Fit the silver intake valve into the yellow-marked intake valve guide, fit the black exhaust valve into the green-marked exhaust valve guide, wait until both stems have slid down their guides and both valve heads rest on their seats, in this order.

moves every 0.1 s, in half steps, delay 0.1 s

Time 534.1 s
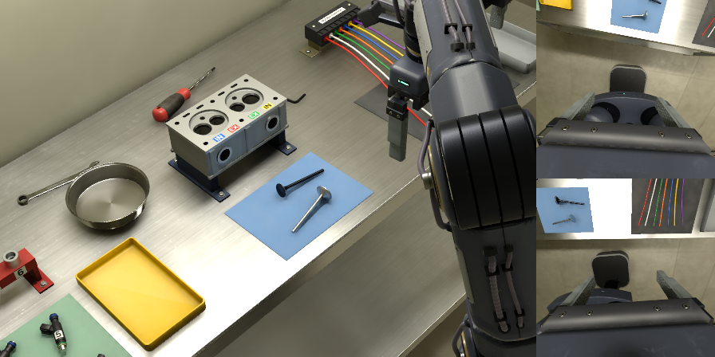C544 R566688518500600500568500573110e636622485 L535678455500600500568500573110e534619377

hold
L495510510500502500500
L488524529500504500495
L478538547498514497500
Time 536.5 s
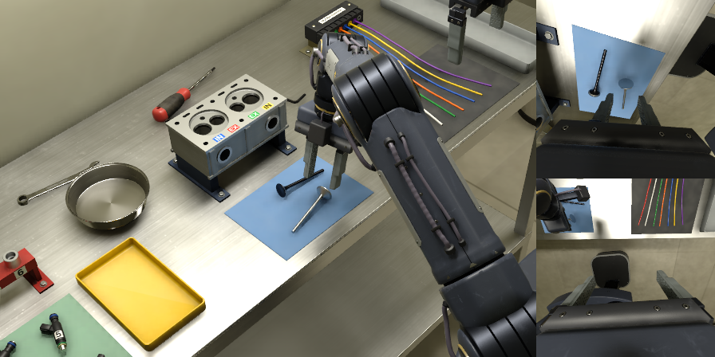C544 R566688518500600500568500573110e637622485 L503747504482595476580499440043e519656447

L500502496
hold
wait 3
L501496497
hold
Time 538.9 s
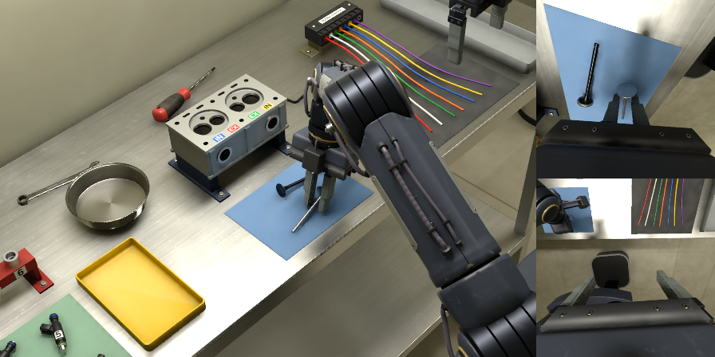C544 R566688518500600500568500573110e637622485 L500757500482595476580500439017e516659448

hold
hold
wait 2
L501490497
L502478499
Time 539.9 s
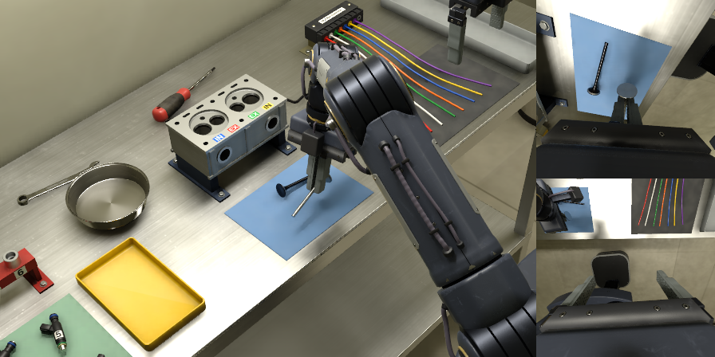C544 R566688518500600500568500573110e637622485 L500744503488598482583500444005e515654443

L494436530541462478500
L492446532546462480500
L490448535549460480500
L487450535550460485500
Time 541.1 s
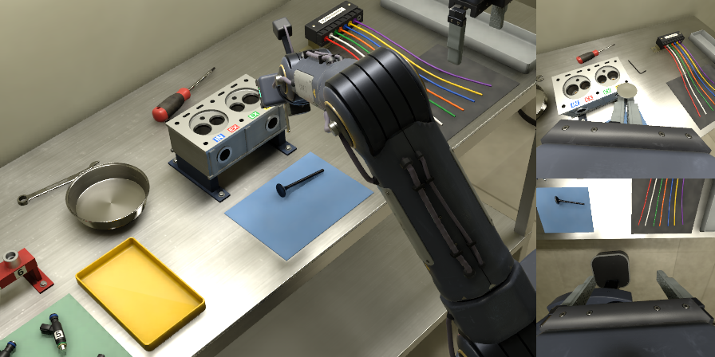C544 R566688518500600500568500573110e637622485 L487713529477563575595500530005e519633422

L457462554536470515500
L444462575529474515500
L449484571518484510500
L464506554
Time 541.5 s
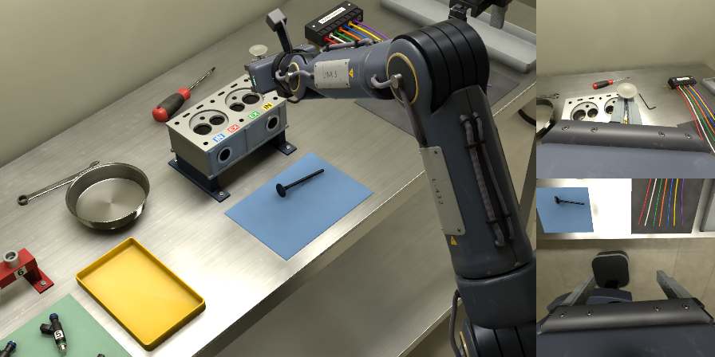C544 R566688518500600500568500573110e637622485 L477706543458543580589499546005e534639438

L477516531
L489516517
L499510506
L500502500
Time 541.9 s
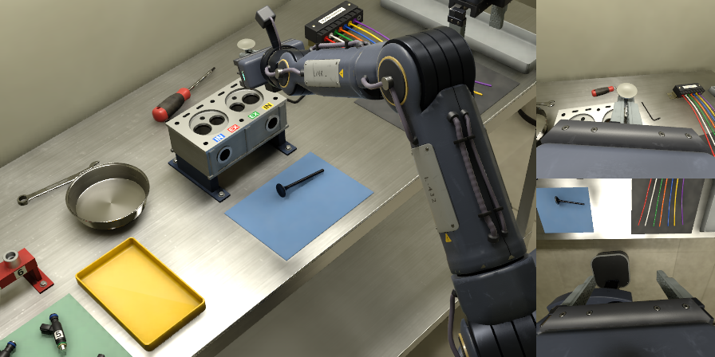C544 R566688518500600500568500573110e637622485 L473710548458542580588499547005e532643443

hold
hold
hold
L499510498
L499524498
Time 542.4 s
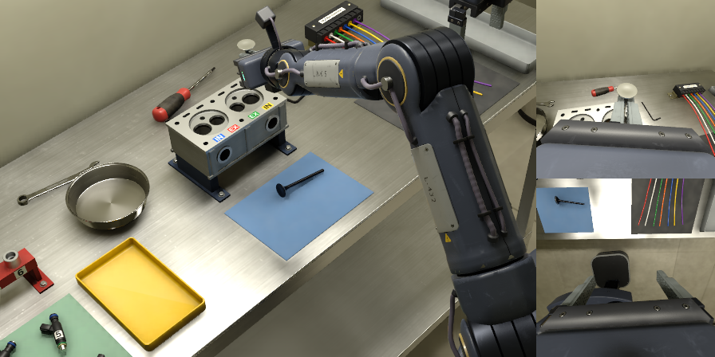C544 R566688518500600500568500573110e637622485 L473710548458542580588500547005e532644443

L499536498
L499538498
L499536498
L499528498
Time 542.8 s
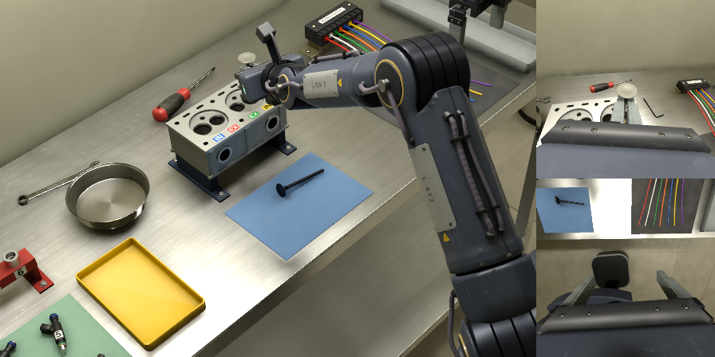C544 R566688518500600500568500573110e637622485 L473718548458542580588500547005e532647446

L501520497
L501512497
L501510497
L501510497
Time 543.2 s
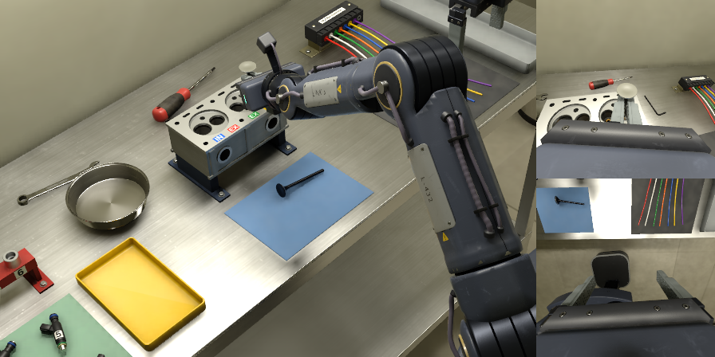C544 R566688518500600500568500573110e637622485 L473722549458542580588500547005e532650448

L501510497
L501510497
L501506497
hold
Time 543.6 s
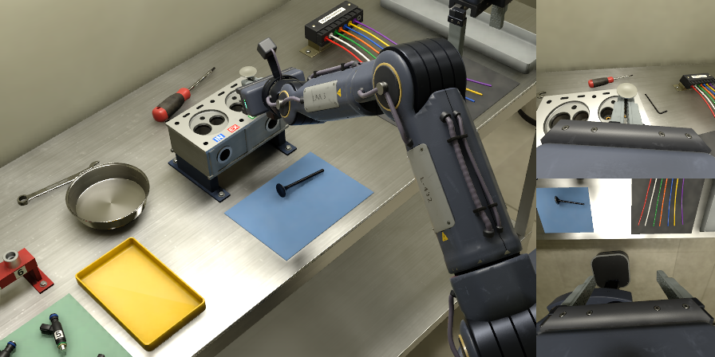C544 R566688518500600500568500573110e637622485 L473725549458542580588500547005e532651449

hold
L501502497
L501506497
L501508497
L501508497500500500540
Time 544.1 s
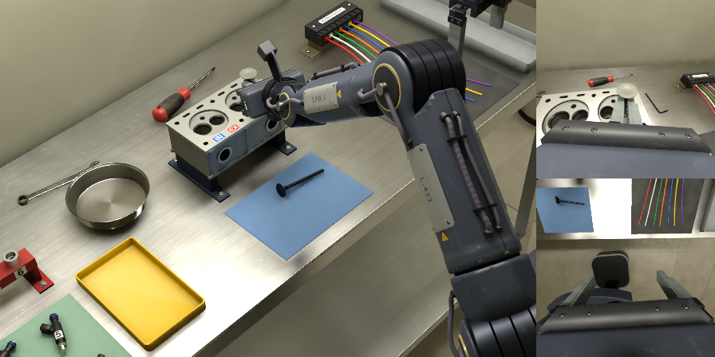C544 R566688518500600500568500573110e637622485 L473726549458542580588500547005e532652450

L501506497500500500540
L501502497500500500540
L501498497500500500540
L501498497500500500530
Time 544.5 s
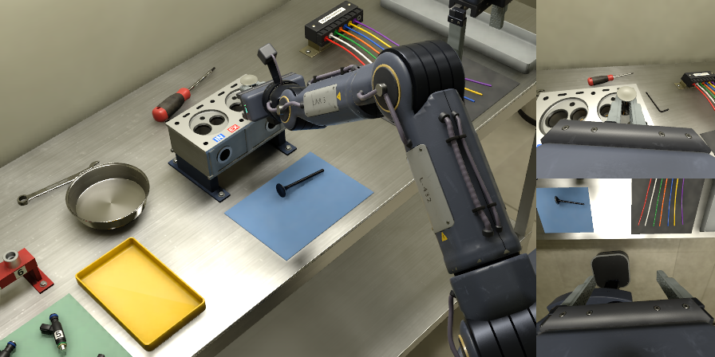C544 R566688518500600500568500573110e637622485 L473728549458543580588500547027e531653451

hold
hold
hold
hold
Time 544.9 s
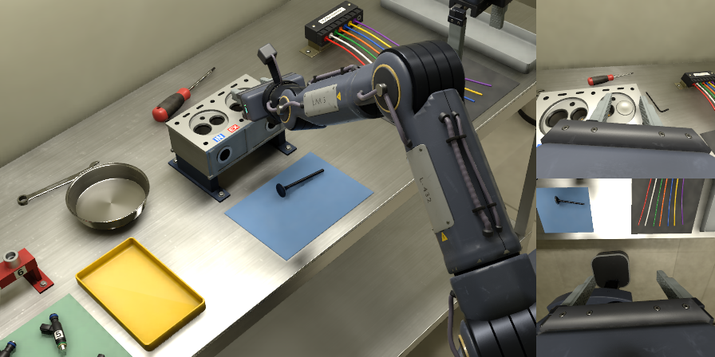C544 R566688518500600500568500573110e637622485 L473728549458543580588500547050e531653451

hold
L503492491
L507486481
L513478461497496499500
L513474444492490495500
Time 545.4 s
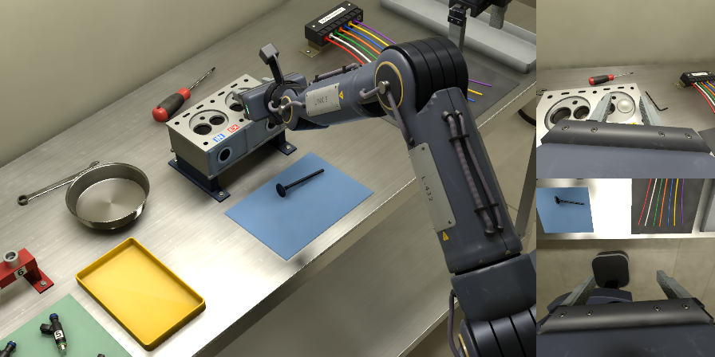C544 R566688518500600500568500573110e637622485 L474725544457543579588500548050e534649448

L511480440482474488500
L505492442471460481500
L504500447469454475500
L503502453470452472500
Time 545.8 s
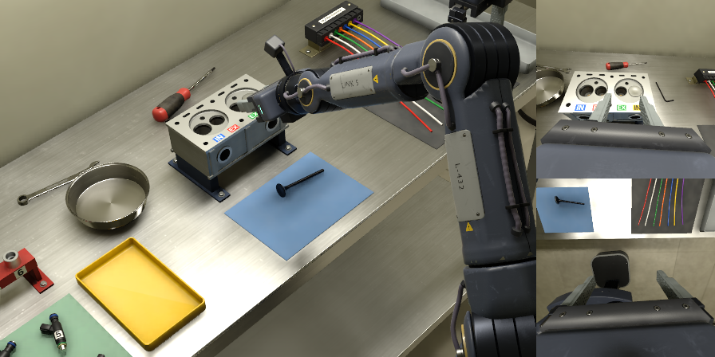C544 R566688518500600500568500573110e637622485 L476723534448559562576500565050e546644447

L505504456472450468500
L508506457475450466497
L508508457478452466500
L508510457482454464496
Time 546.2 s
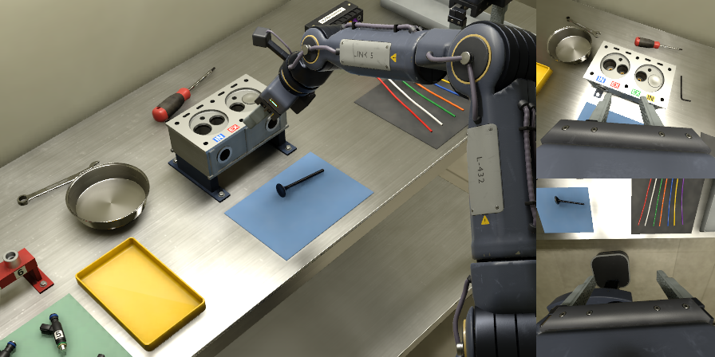C544 R566688518500600500568500573110e637622485 L477724525448581529548499588050e555648451

L509514459484452460500
L511516462490452459500
L514518467493454459500
L514520470497454459500
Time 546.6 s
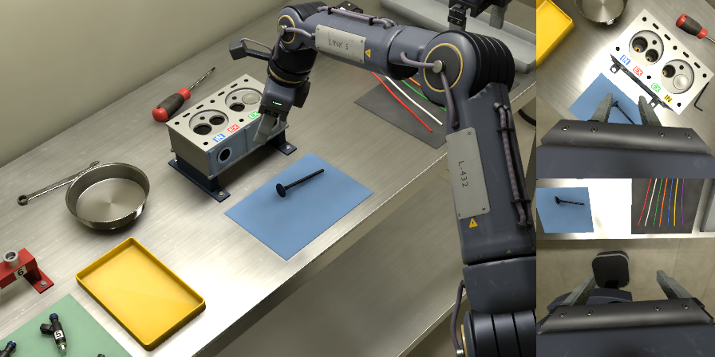C544 R566688518500600500568500573110e637622485 L479727517469595505514499599046e547653454

L514522474500454460500
L516522480504454459497
L518524484509452459500
L517526486512452459500
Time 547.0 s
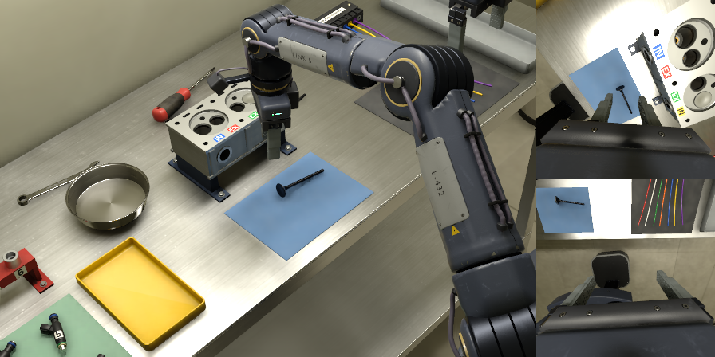C544 R566688518500600500568500573110e637622485 L483733512502600501473499596042e532657453

L519532492514454462500
L517538496516456466500e467504490
L517546501514468474500
L518550502509480485500
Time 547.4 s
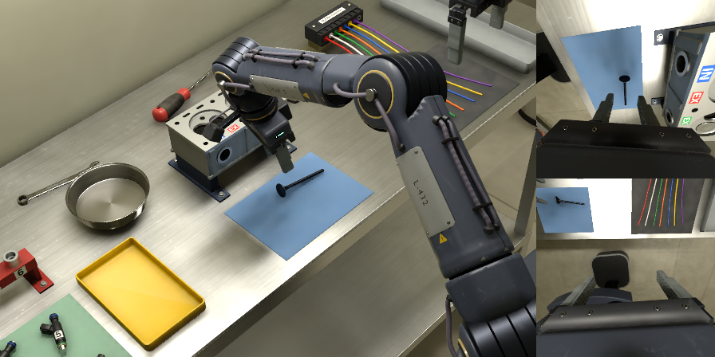C544 R566688518500600500568500573110e637622485 L486740511523596514447500585043e526657451

L514538503506490494500
L507520500
L503508498
L502502499
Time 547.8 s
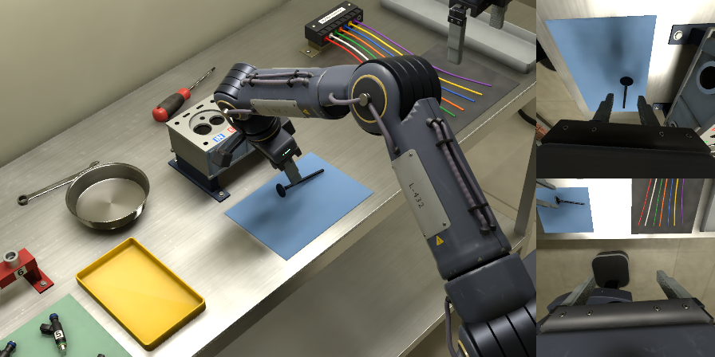C544 R566688518500600500568500573110e637622485 L489748512526595519442500581043e525658452

hold
hold
hold
L502506499500500500493
L503514501500500500477
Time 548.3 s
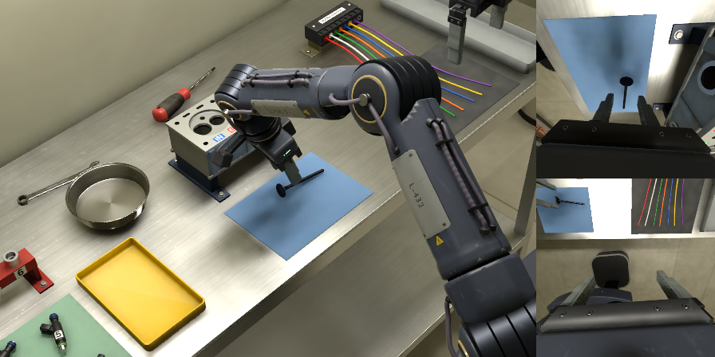C544 R566688518500600500568500573110e637622485 L489748512526595519442500581043e525659452

L507528503
L509534503
L509532503
L507524503
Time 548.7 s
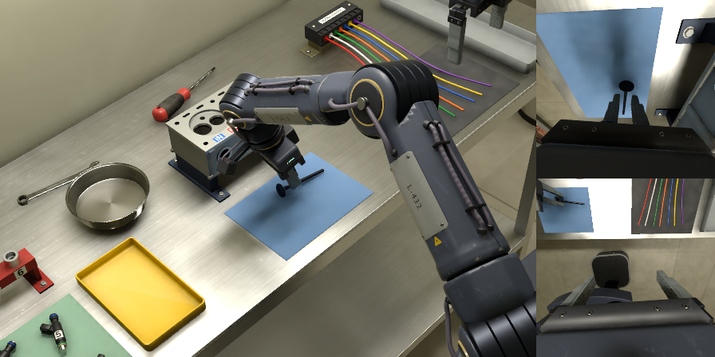C544 R566688518500600500568500573110e637622485 L490755513526595519442500581020e525662454

L506514501
L503506501
L502502499
L501500497500498500500
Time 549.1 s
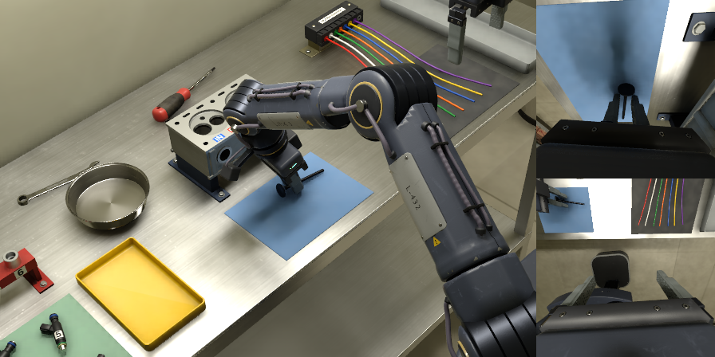C544 R566688518500600500568500573110e637622485 L491757514526595519442500581020e525663454

L501500497500498500480
hold
hold
hold
hold
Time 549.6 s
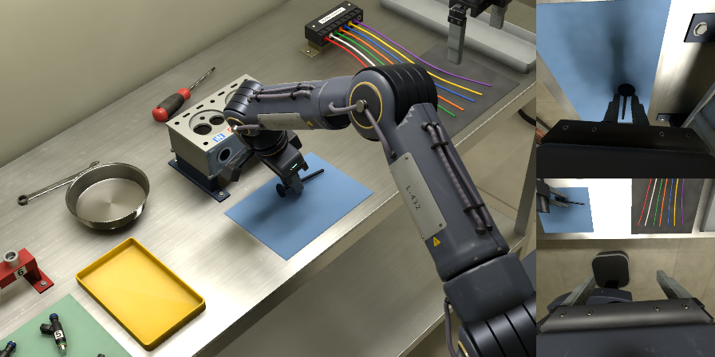C544 R566688518500600500568500573110e637622485 L491758514526595519441500581012e525664455

hold
hold
hold
L501490497
L498480497
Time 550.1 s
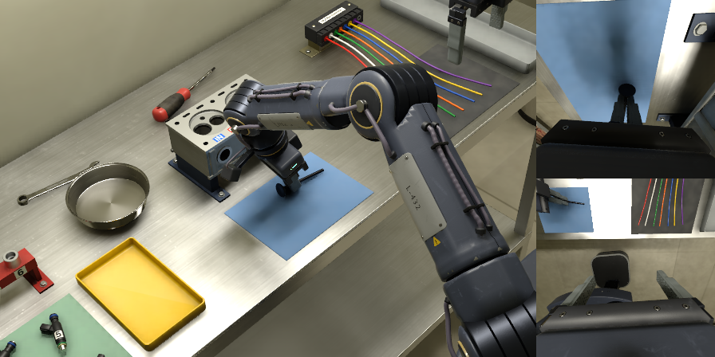C544 R566688518500600500568500573110e637622485 L491758514526595519441500581004e525664455

L496460498498504501500
L493442497496508505500
L489434498490520518500
L486436500483536533500
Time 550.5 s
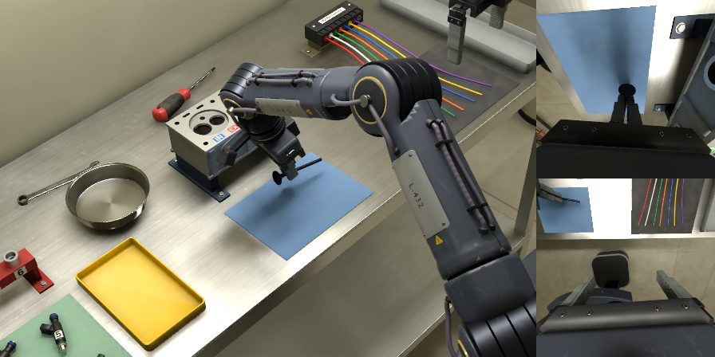C544 R566688518500600500568500573110e637622485 L490748514524596515445500583004e525661453

L484446501480542539500e551504520
L482456502484544541500
L482460505488544544500
L480458506491544544500
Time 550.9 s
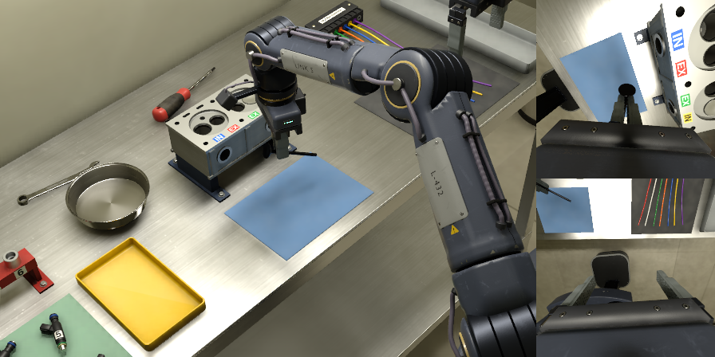C544 R566688518500600500568500573110e637622485 L485736515492600499478500598004e538659456

L482458509495542544500
L482458512498542544500
L481458515503544546500
L480458517506544546500
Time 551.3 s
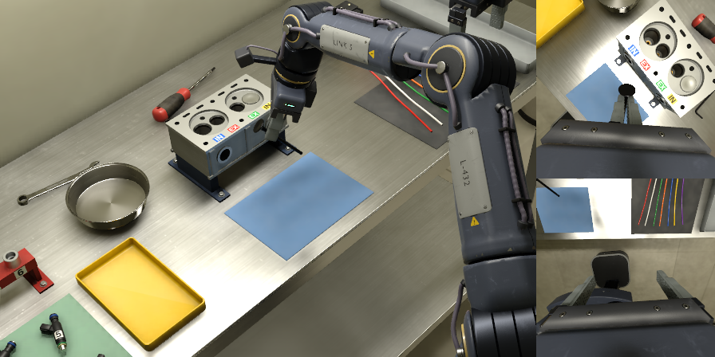C544 R566688518500600500568500573110e637622485 L482728517464593502507500600004e548656456

L481456522511544546500
L483456525514544543500
L484458527517544541500
L482458528519544540500
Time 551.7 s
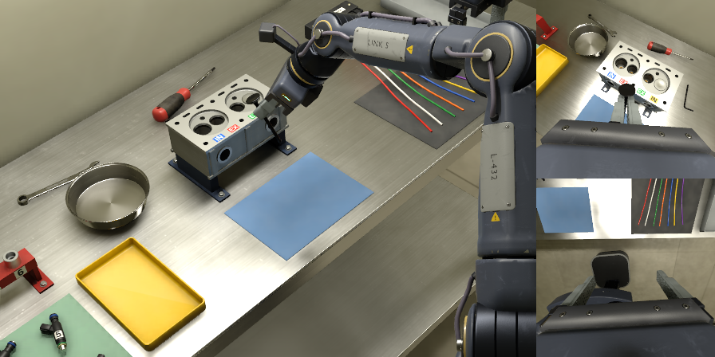C544 R566688518500600500568500573110e637622485 L478719523440576526540500592004e560650452

L483456533525542539500
L483454540527542535500
L474458555524536530500
L464464566520528520500
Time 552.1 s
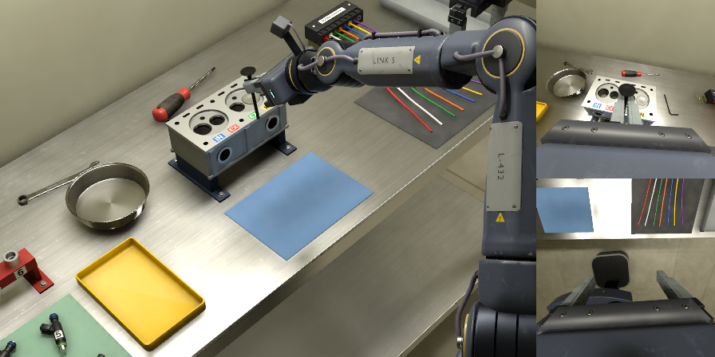C544 R566688518500600500568500573110e637622485 L474710531435551557566500575004e563646448

L466488558512516511500
L473510536
L484518520
L491512508
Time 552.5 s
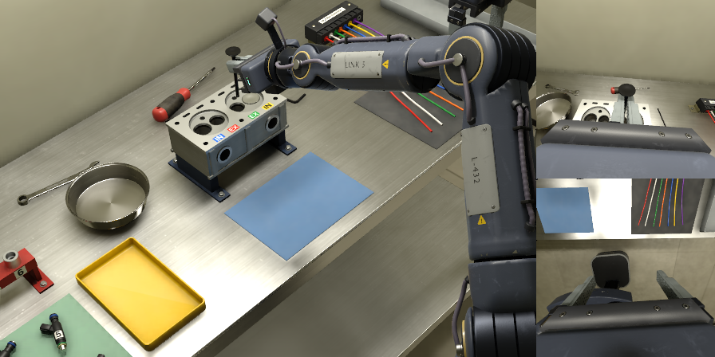C544 R566688518500600500568500573110e637622485 L467710543438542566573501568004e552651453

L496504500
hold
hold
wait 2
L502510496
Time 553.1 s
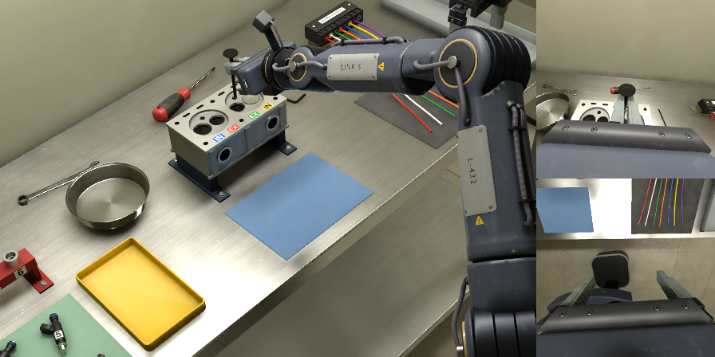C544 R566688518500600500568500573110e637622485 L466711543438542566573500568004e551652453

L503522493
L503532493
L501534494
L500534496
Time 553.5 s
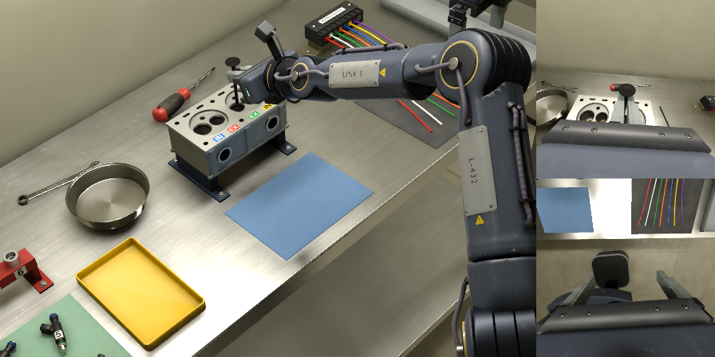C544 R566688518500600500568500573110e637622485 L467716543438542566573500568004e552654455

L500526496
L500518496
L501512497
L501508497
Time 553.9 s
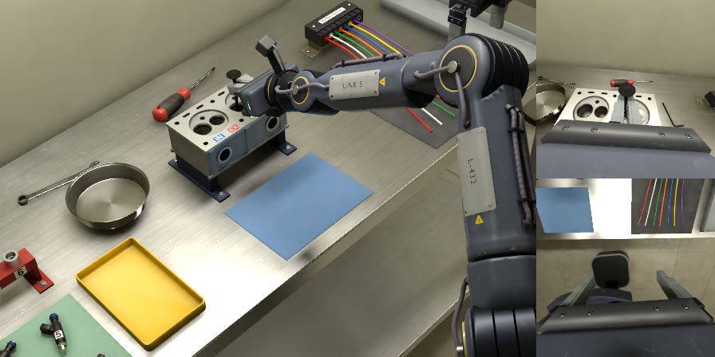C544 R566688518500600500568500573110e637622485 L466722543438542566573500568004e553657457

L501510497
L501512497
L501510497
L501504497
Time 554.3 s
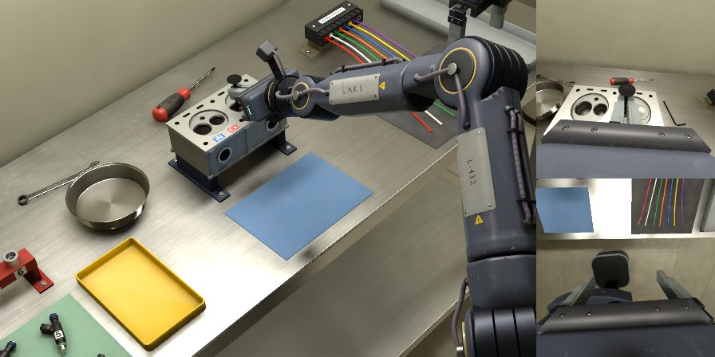C544 R566688518500600500568500573110e637622485 L466725543438542566573501568004e553659458

hold
hold
hold
L501502497
L501506497
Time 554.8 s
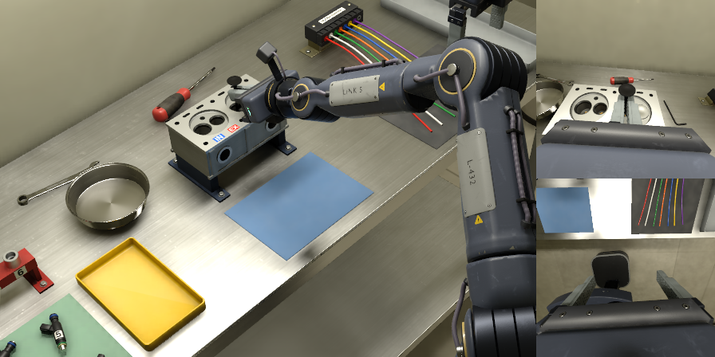C544 R566688518500600500568500573110e637622485 L466725543438542566573501568004e553660459

L501510497
L501508497502500499540
L501508497500500500540
L501502497500500500540
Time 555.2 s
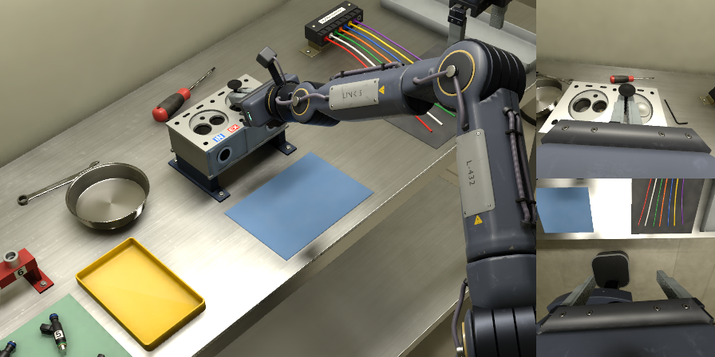C544 R566688518500600500568500573110e637622485 L466727543438542566573500568004e553661459

L501498497500500500540
L501498497500500500540
L501498497500500500529
hold
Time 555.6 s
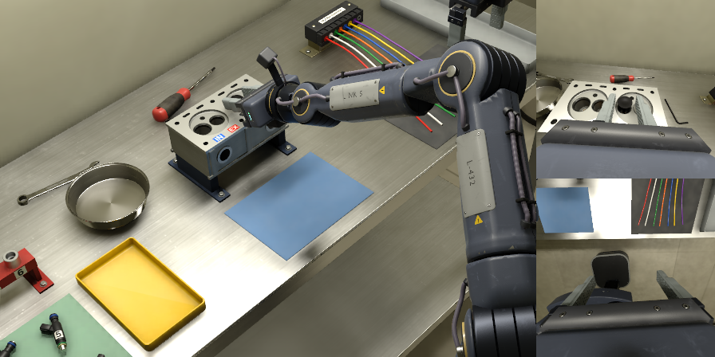C544 R566688518500600500568500573110e637622485 L467728543438542566573500568043e553662460

hold
hold
L503494491
L511488483
L525476469
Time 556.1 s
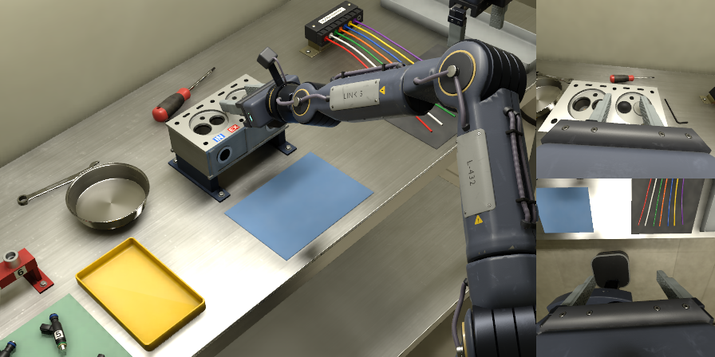C544 R566688518500600500568500573110e637622485 L467727542438542566573500568050e553661459

L538464456
L549446447
L551434443
L546428446
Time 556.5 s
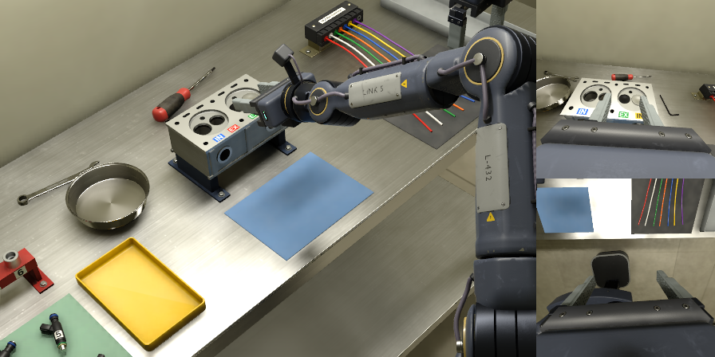C544 R566688518500600500568500573110e637622485 L476718533438542567573500568050e564648450

L541430452
L527448464
L518462476
L507482488
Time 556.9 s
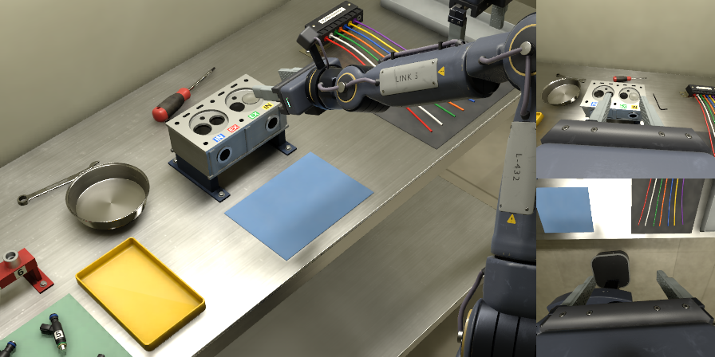C544 R566688518500600500568500573110e637622485 L484705524438542566573500568050e570639440

hold
hold
hold
hold
